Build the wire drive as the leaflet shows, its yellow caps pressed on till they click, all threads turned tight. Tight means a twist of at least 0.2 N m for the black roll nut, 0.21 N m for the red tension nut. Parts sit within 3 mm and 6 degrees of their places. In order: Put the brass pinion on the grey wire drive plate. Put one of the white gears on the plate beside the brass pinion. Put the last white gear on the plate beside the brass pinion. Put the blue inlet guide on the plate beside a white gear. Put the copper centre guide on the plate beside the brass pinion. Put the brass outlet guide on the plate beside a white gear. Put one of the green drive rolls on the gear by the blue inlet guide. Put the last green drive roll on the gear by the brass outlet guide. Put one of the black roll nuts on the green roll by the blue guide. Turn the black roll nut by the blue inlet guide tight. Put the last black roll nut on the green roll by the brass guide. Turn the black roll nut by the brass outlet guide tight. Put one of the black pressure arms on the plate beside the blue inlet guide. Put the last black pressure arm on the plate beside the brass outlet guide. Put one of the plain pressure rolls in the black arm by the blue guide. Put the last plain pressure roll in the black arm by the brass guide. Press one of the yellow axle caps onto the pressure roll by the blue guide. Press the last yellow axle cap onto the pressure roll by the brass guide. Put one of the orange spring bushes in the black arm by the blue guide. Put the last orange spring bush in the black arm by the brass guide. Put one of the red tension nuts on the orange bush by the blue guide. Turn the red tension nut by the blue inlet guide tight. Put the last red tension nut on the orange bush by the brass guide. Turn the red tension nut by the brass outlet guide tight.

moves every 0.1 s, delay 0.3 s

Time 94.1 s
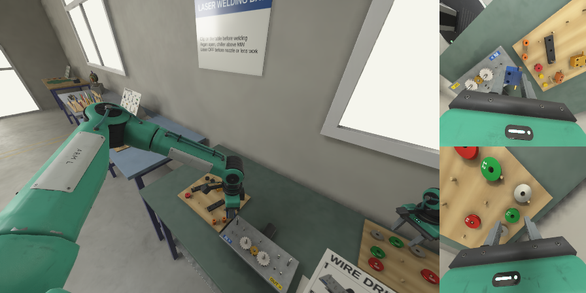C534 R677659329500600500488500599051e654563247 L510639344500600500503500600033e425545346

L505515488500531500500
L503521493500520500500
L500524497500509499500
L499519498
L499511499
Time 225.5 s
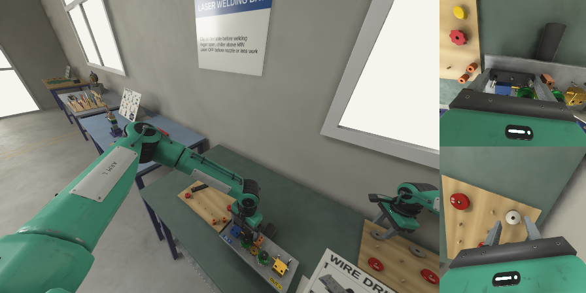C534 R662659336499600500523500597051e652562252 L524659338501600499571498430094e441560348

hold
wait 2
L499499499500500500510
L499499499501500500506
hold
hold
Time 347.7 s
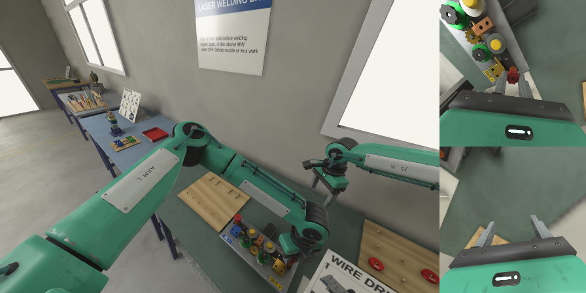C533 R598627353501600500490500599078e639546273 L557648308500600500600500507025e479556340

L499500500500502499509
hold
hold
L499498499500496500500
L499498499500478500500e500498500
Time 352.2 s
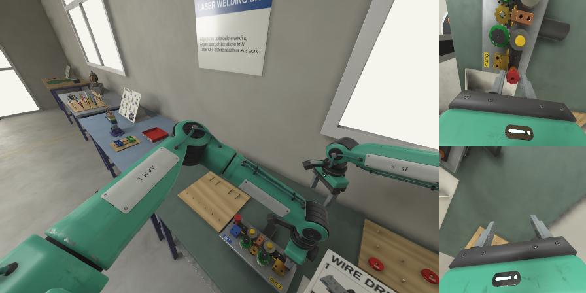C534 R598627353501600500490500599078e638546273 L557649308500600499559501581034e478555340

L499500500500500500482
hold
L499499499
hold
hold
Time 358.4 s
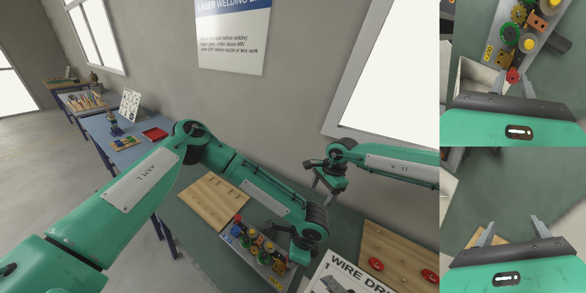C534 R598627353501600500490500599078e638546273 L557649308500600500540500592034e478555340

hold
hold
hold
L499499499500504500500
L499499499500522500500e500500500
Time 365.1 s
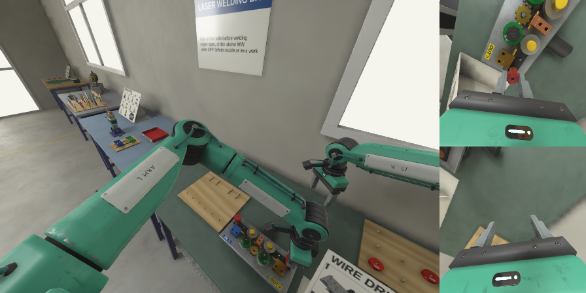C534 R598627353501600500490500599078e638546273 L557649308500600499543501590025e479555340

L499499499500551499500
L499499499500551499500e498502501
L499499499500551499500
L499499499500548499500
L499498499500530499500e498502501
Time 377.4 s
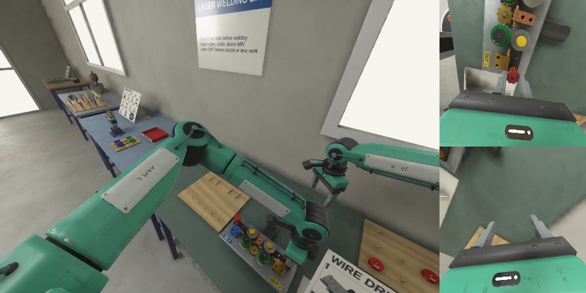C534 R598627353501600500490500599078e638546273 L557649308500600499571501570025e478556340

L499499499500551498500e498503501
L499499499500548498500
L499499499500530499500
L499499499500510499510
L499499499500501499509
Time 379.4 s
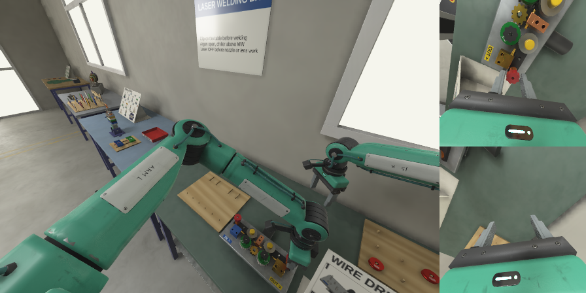C534 R598627353501600500490500599078e638546273 L557649308500600500539500592034e478555340

hold
hold
hold
hold
hold
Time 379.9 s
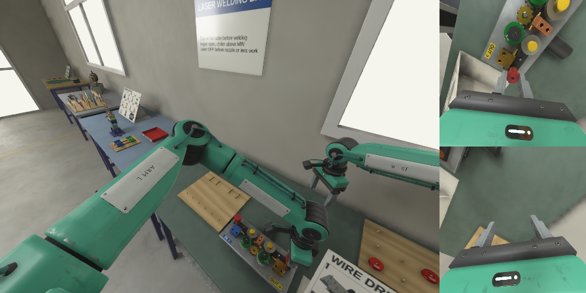C534 R598627353501600500490500599078e638546273 L557649308500600499536501593025e478555340

L498499499500522500500
L498499499500544499500e500501500
L499499499500551499500
L499499499500551499500
L499499500500551499500e498502501
L499499500500551498500
L499499500500552498500e498502501
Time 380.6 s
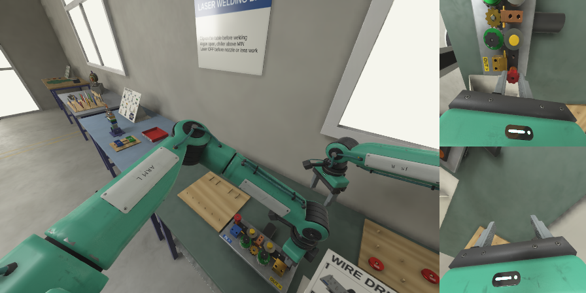C534 R598627353501600500490500599078e638545273 L557648308499600499584501555025e478555340

L499499500500548498500
L499499500500529499500
L499499500500510499510
L499499499500502499509
L499499499
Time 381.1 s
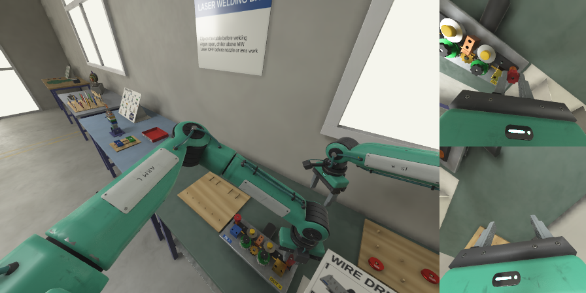C533 R598627353501600500490500599078e638545273 L557649308499600499594501467025e478556340

hold
L499499499500496499500
L499499499500478500500
L498499499500458500500e500499500
L498499499500450500500
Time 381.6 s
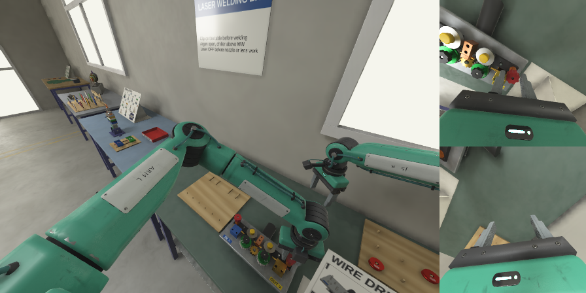C534 R598627353501600500490500599078e638546273 L557648308500600500593500464034e478557340

L499499499500449501500e502498499
L499500499500449501500
L499499499500449501500
L499499499500449500500e500499500
L499499500500452500500
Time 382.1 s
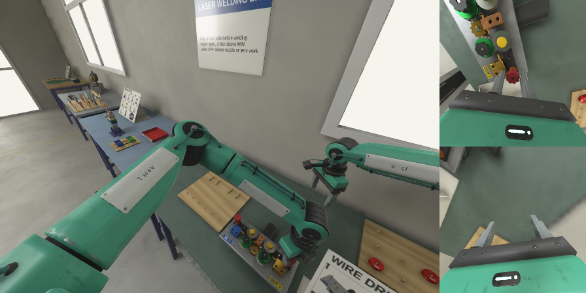C534 R598627353501600500490500599078e639545273 L557648308500600500590500543034e478556340

L498499499500471501500
L498499499500490500500
hold
L499499500500500500482
hold
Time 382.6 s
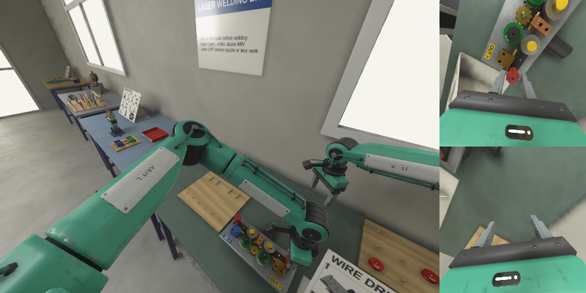C534 R598627353501600500490500599078e638546273 L557649307500600500536500593034e478555340

hold
hold
L499499499500504500500
L499499499500522500500e500500500
L499499499500541499500
L499499499500550499500e498502501
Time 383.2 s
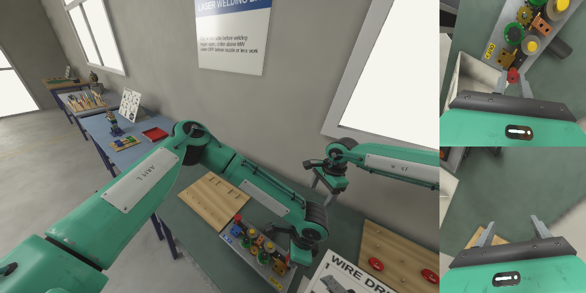C534 R598627353501600500490500599078e639546273 L557649308500600500536500593025e478555340

L499499499500551499500
L499499499500551499500e498502501
L499499499500551498500
L499499499500551498500
L499499499500548498500e498503501
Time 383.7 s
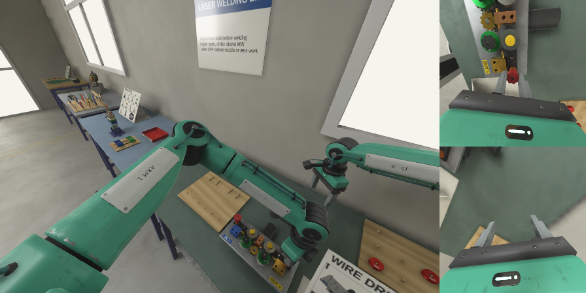C534 R598627353501600500490500599078e638546273 L557649308499600500589501546025e478556340

L499499499500530499500
L499499499500510499510
L499499499500501499509
hold
hold
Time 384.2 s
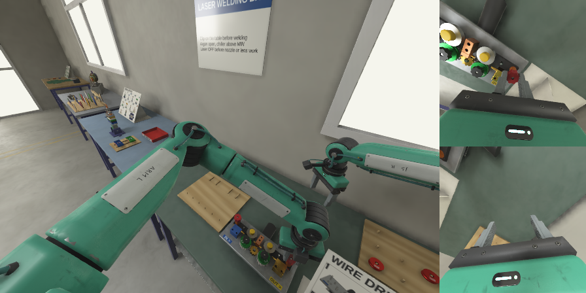C534 R598627353501600500490500599078e638546273 L557649308499600500594501465025e478556340

L499499499500497500500
L499499499500478500500
L499499499500459500500e500500500
L498499499500451500500
L498499499500449500500e500499500
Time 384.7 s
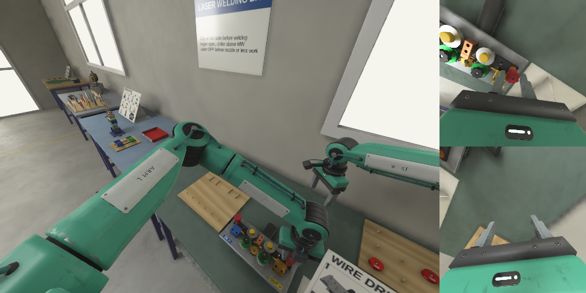C534 R598627353501600500490500599078e638546273 L557649308500600500594500466034e478557340

L499499500500448501500
L499499500500449501500e502498499
L499499499500449500500
L499499499500452500500
L498499499500471500500
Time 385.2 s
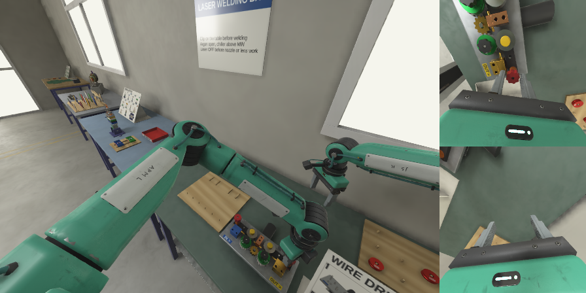C534 R598627353501600500490500599078e639546273 L557649308500600500585500552034e478556340

L498499499500490500500
hold
L499499500500500500482
hold
hold
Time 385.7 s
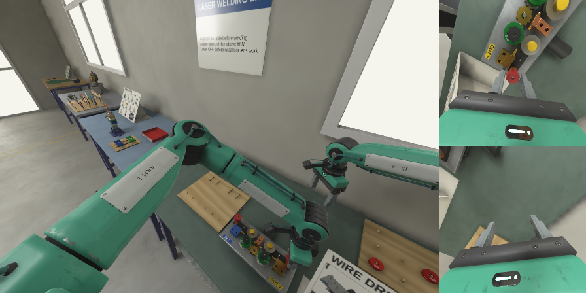C534 R598627353501600500490500599078e639546273 L557648307500600500536500593034e478555340

hold
L499499499500504500500
L499499499500522500500e500499500
L499499499500541500500
L499499499500550499500e498503501
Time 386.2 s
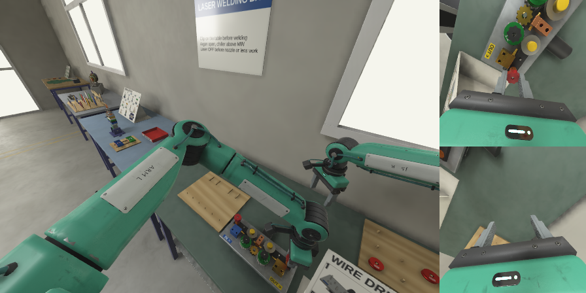C534 R598627353501600500490500599078e638546273 L557648308500600500536500593025e478555340

L499499499500551499500
L499499499500551499500e498502501
L499499499500551499500
L499499499500551499500e498502501
L499499499500548499500
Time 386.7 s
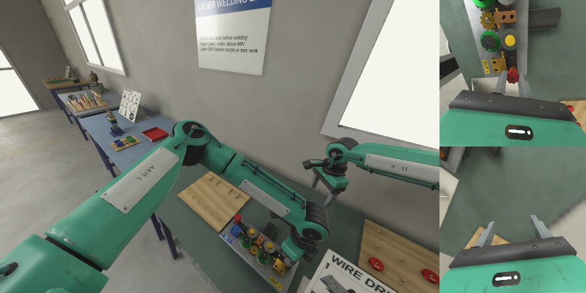C534 R598627353501600500490500599078e638545273 L557648308500600500589500546025e478556340

L499499499500530499500
L499499499499510499510
L499499499499501499509
L499499499500500499500
hold
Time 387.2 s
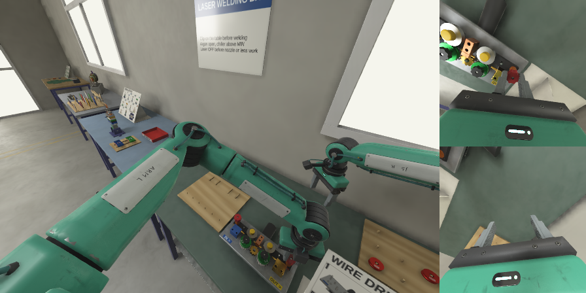C534 R598627353501600500490500599078e638546273 L557649308499600500594501465025e478557340

L499499499500496499500
L498499500500478500500e500499500
L498500500500459500500
L499499499500450500500e502498499
L499499499500449501500
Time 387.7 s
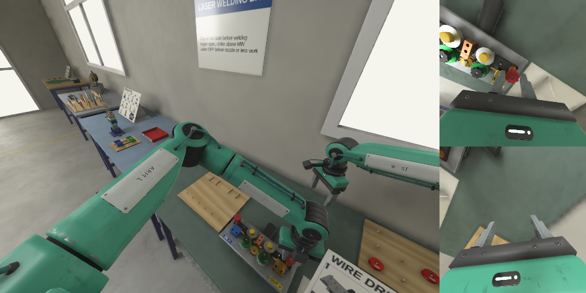C534 R598627353501600500490500599078e638546273 L557648307500600499594500466034e478557340

L499499499500449501500
L499499499500449501500e500499500
L498499499500449500500
L499499499500452500500
L499499499500471500500
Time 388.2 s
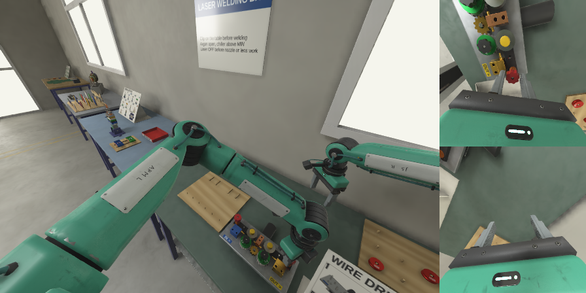C534 R598627353501600500490500599078e638546273 L557649308500600500586500552034e478556340

L499499500500490500500
hold
L498499499500500500482
hold
hold
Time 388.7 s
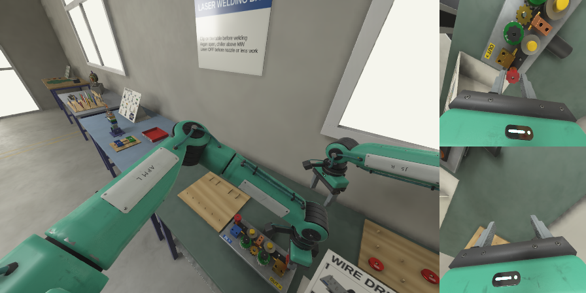C534 R598627353501600500490500599078e638546273 L557649308500600500536500593034e478556340

hold
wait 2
L499499499500522500500e502499499
L499499499500544500500
L499499499500551499500e500502500
L499499499500551499500
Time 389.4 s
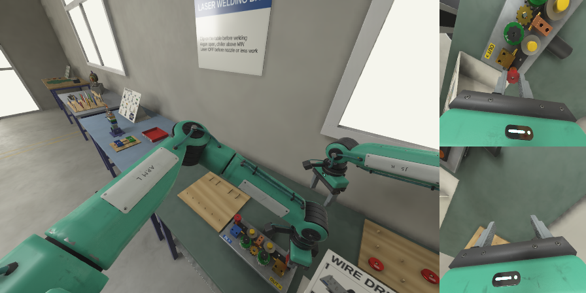C534 R598627353501600500490500599078e638546273 L557649308500600500536500593025e478556340

L499499499500551499500
L499499499500551499500e498502501
L499499499500552499500
L499499499500548499500e498501501
L499499499500529498500
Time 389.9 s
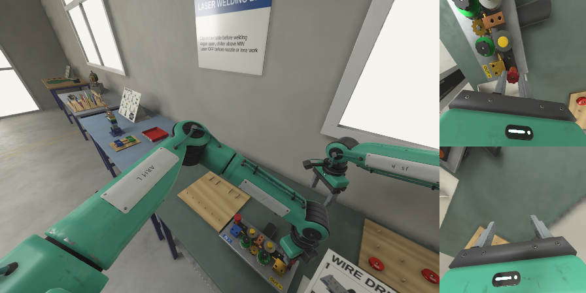C534 R598627353501600500490500599078e638545273 L557648308499600500596501528025e478556340

L499499499500510498510
L499499499500502499509
hold
hold
L499499499500496499500
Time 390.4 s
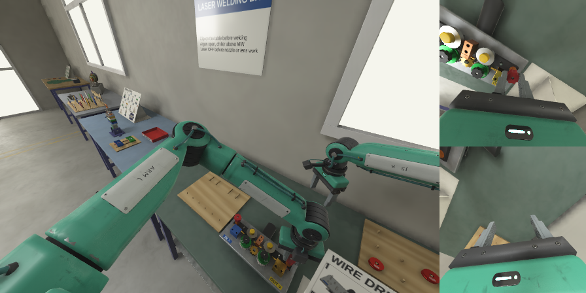C534 R598627353501600500490500599078e638545273 L557649308499600500593501463031e478556340

L499499499500478500500
L498499500500459500500
L499499500500450500500e500499500
L499499499500449500500
L499499499500449501500e500499500
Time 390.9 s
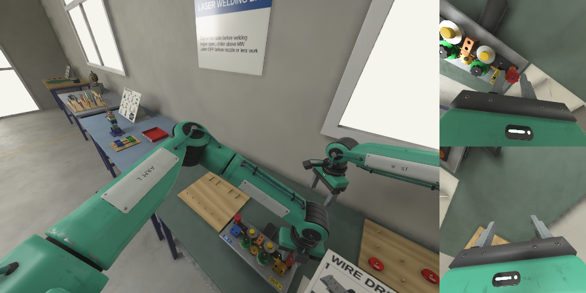C534 R598627353501600500490500599078e638546273 L557648307500600500597500477034e478556340

L498499499500449501500
L499499499500449500500e500500500
L499499499500452500500
L498499499500470500500e500500500
hold
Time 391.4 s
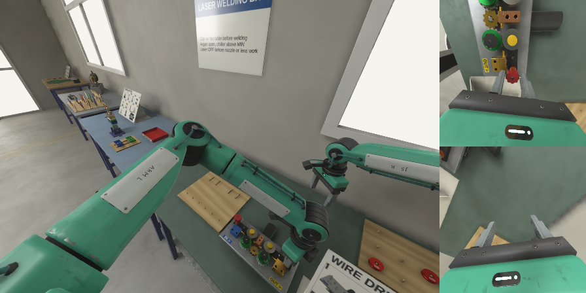C534 R598627353501600500490500599078e638546273 L557649308500600500574500567034e478556340

hold
L499499500500500500482
hold
hold
hold
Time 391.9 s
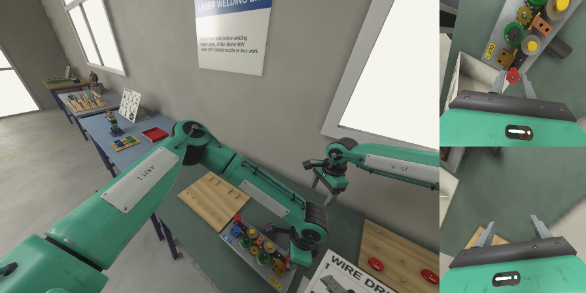C534 R598627353501600500490500599078e638546273 L557649307500600500537500593034e478555340

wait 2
L499499499500522500500
L499499499500544500500e500501500
L499499499500551500500
L499499499500551500500e501504500
L499499499500551500500
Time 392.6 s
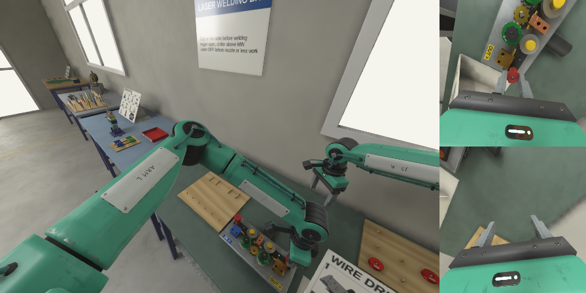C534 R598627353501600500490500599078e638546273 L557649308500600500549500587025e478556340

L499499499500551499500e500502500
L499499499500552499500
L499499499500548499500
L499499499500529499500e500500500
L499499499500510499510
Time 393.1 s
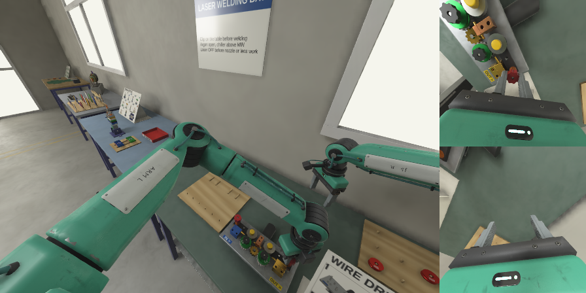C534 R598627353501600500490500599078e639546273 L557649308500600500600500509025e478556340

L499499499500502499509
hold
hold
L498499500500496500500
L499499499500478500500
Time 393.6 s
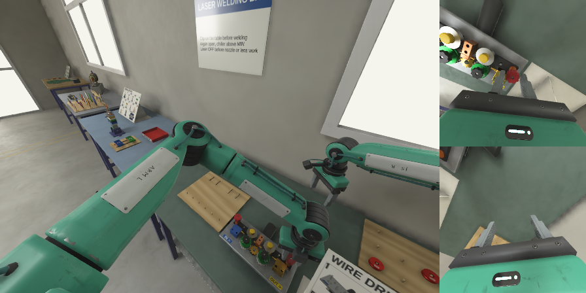C534 R598627353501600500490500599078e638545273 L557648308500600500593500463034e478556340

L499499499500459500500
L499499499500450500500e500499500
L499499499500449501500
L499499499500449501500
L498500499500449500500e500500500
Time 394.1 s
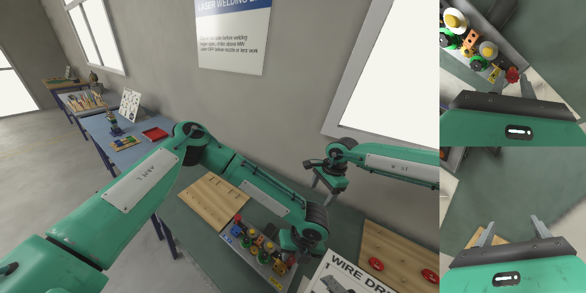C534 R598627353501600500490500599078e638545273 L557648308500600500600500495034e478556340

L498499499500449500500
L499499499500452500500
L499499500500470500500
hold
hold
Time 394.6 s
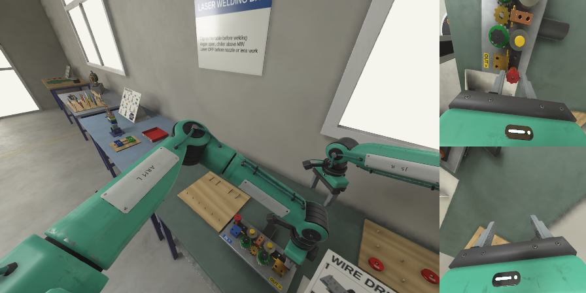C534 R598627353501600500490500599078e638546273 L557649307500600500560500580034e478555340

L499499499500500500482
Le500499500
hold
hold
hold
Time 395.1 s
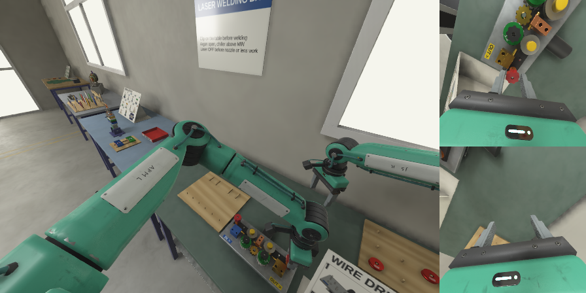C534 R598627353501600500490500599078e638546273 L557649308500600500537500593033e478556340

hold
L499499499500522500500
L499499499500542499500e500501500
L499499499500539499500
L499499499500528500500
L499499499500523500500
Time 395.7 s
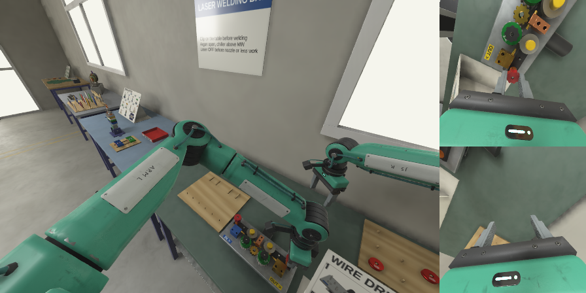C534 R598627353501600500490500599078e638546273 L557649308500600500549500587025e478556340

L499499499500522499500
L499499499500522499500
L499499499500521499500e500500500
L499499499500513499500
hold
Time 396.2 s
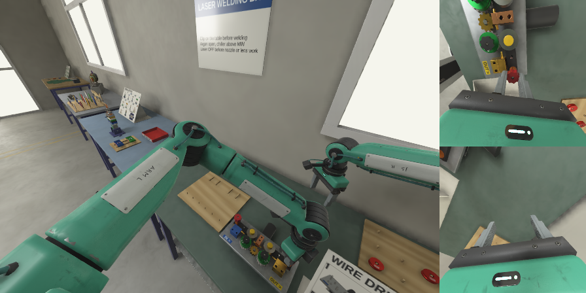C534 R598627353501600500490500599078e638546273 L557649308499600500588501547025e478556340

hold
L499499499500501500510
L498497500
L497487503
L496474506500501499511
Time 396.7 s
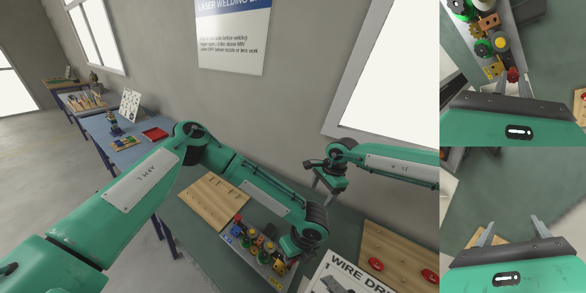C534 R598627353501600500490500599078e638546273 L557649307500600500595500530025e478556340

L492462510
L489454512501500500511e482473503
L488451513e480470502
L489450510500500500511e480473501
L489450508e481476500
